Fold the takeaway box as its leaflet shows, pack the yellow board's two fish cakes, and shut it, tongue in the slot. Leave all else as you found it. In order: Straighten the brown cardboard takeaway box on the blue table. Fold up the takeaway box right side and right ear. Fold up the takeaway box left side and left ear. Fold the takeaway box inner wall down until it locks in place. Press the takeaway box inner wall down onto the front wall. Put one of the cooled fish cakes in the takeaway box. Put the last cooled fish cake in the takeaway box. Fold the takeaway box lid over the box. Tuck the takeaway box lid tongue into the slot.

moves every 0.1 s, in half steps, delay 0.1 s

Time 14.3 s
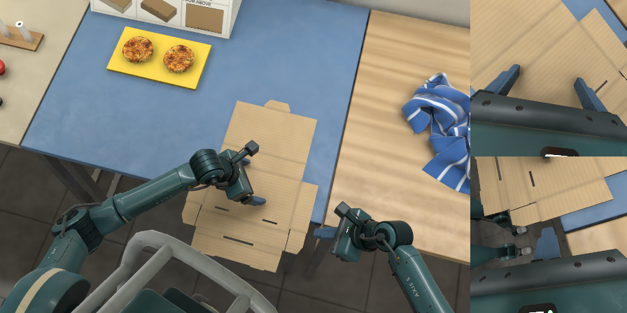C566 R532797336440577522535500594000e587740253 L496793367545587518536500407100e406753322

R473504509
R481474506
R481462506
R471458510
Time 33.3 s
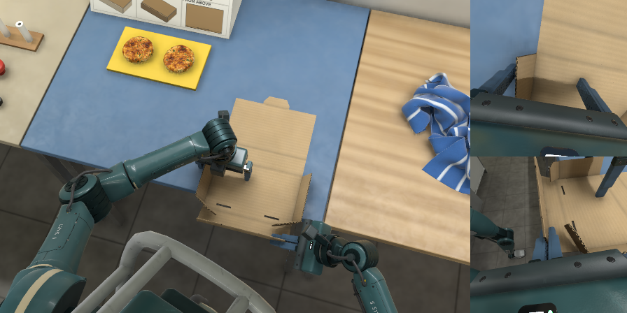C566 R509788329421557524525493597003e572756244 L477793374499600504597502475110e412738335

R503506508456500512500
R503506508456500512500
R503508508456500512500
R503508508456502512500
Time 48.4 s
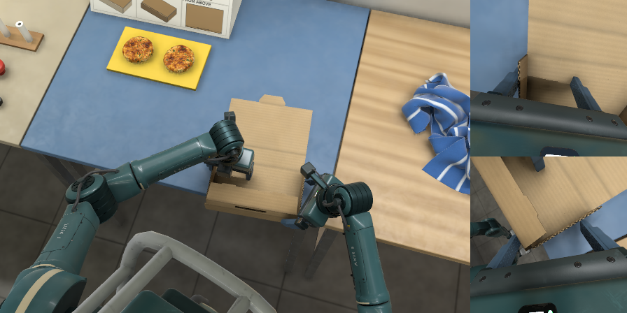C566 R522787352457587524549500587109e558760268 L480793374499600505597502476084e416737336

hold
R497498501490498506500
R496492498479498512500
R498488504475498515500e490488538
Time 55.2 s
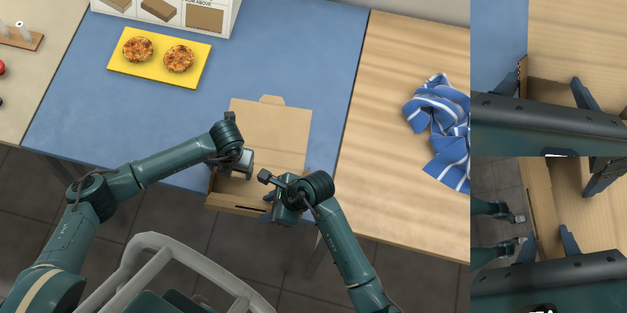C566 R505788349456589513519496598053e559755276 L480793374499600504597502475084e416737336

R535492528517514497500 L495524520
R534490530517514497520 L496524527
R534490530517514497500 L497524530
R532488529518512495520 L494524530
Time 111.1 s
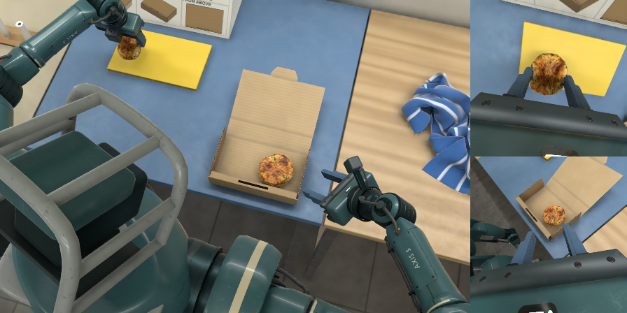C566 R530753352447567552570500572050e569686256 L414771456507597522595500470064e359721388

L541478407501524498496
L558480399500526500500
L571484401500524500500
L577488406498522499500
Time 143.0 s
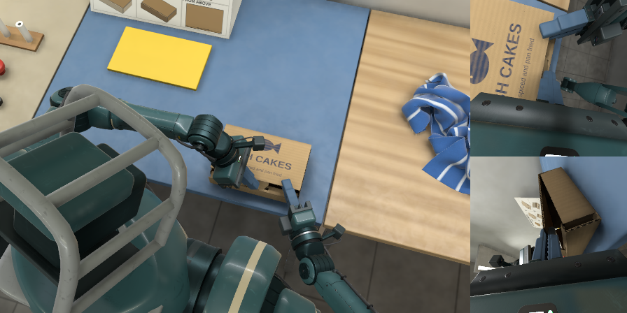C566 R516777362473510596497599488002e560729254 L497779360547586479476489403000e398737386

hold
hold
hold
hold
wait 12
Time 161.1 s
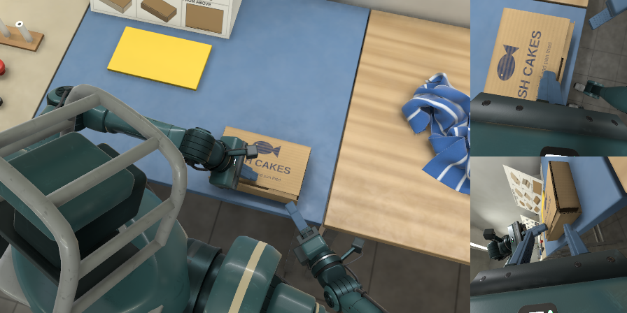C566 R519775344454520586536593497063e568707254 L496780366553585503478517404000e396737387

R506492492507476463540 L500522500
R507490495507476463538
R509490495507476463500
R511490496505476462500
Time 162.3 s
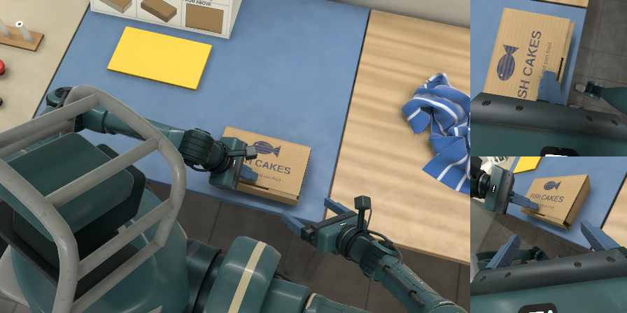C566 R526765342445556562584531545110e569677261 L496781366554584503478518404000e396737386

R520474510505476462500
R519474511506476465500
R520476510507478468500
R516482508505484476500
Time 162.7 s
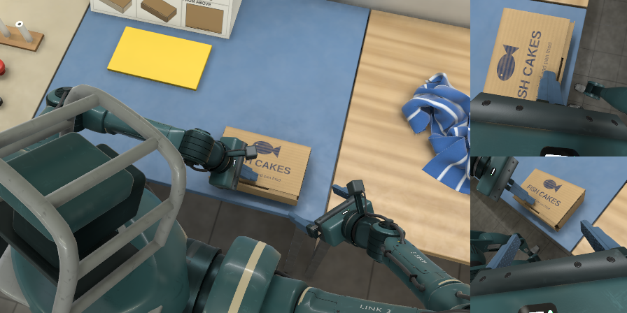C566 R530758344453569555578504562110e566664266 L496781366554584503478518404000e396737386

R510488507503490486500
R505494504501496494500
hold
hold
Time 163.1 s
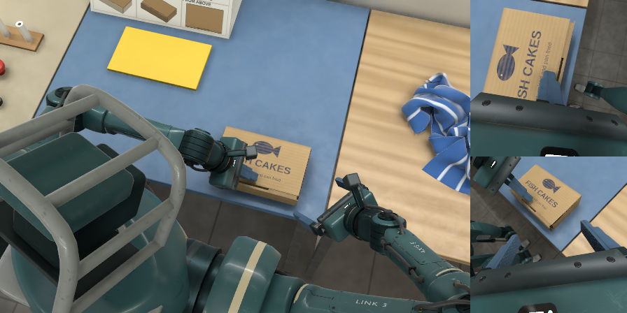C566 R531757345454571554577500564110e564661267 L496781366553584503478518404000e396737386

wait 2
R504502502
hold
R504504502
hold
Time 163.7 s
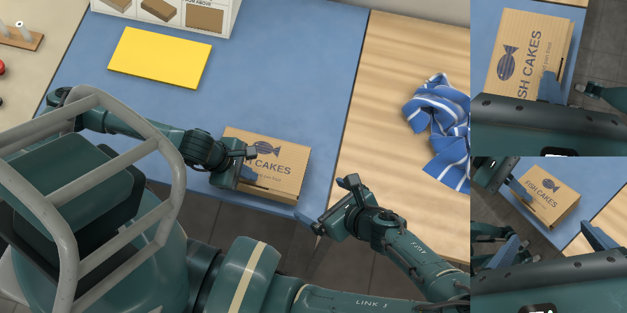C566 R531757345455571554577500564110e565661267 L496781366553584503478518404000e396737386

hold
hold
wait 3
L500512500
R502500501 L498502499
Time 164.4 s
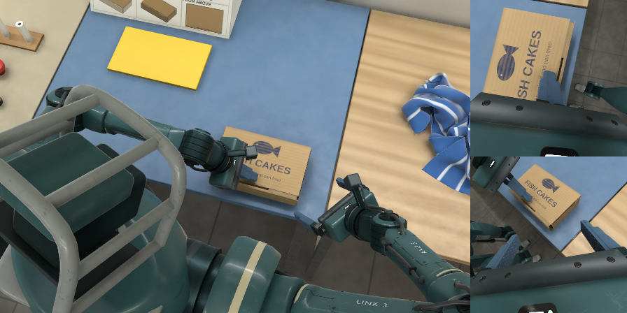C566 R531758345454571554577500564110e565661267 L496781366553585503478518404000e396737387

L498492499
L496482503499498502540
L486460511496488500540
L470448521488476501540
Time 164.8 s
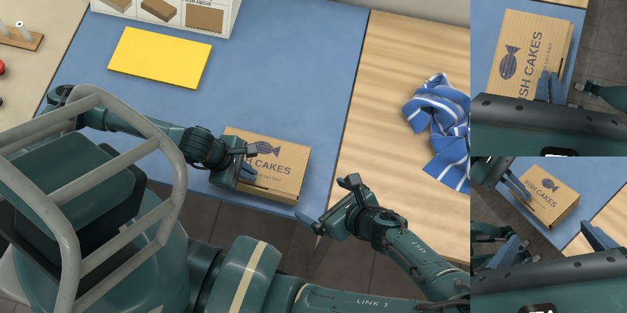C566 R531757345454570554577500564110e564661267 L493774367552585504484514402018e395735388

L455452529486474502540
L443464539487476500540
L438476545488478501540
L437486547490480502540
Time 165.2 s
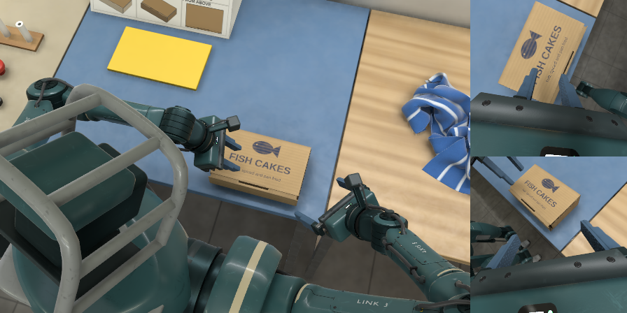C566 R531757345454570554577500564110e564661267 L482767375551586505500506400049e383732390

L440490546493484501540
L446494542493488501540
L459498533496490500540
L472500520497494501534
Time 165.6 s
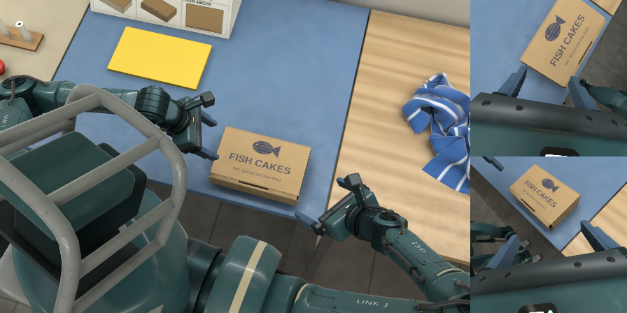C566 R531757345454571554577500564110e564661267 L470766384550586506511500401090e370729389

L488500510
hold
hold
hold
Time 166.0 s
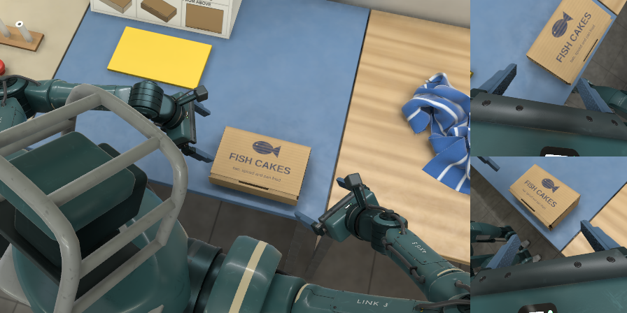C566 R531758345454570554577500564110e564661267 L469765385550587506512500401110e368729388

hold
hold
hold
hold
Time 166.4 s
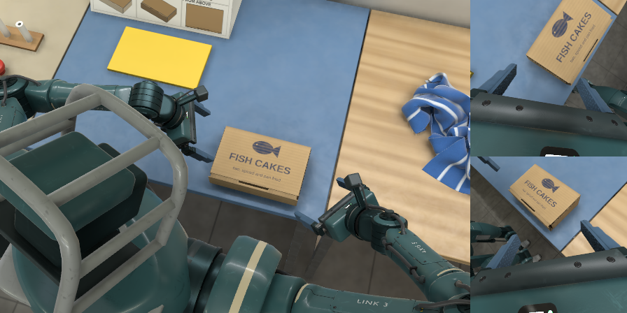C566 R531758345454571554577500564110e564661267 L469765385550587506512500401110e368729388

hold
hold
hold
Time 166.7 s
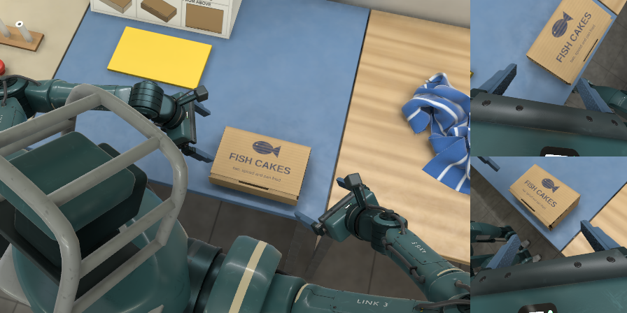C566 R531758345454571554577500564110e564661267 L469765385550587506512500401110e368729388

hold
hold
hold
hold
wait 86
done
